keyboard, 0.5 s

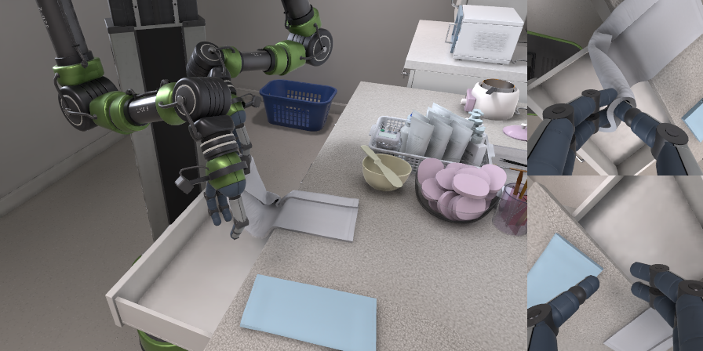R -66 468 539, 0 100 1, -54 -1 84, 32, tips 0 -25 146, 12 24 147, -12 24 147. L -48 470 789, 24 96 -12, 47 -23 -85, 0, tips 0 5 146, 12 -6 147, -12 -6 147. Camera 1375, 0 55 83, 100 0 0

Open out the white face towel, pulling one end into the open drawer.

L> d2 f100 s8 i4 q7 j10
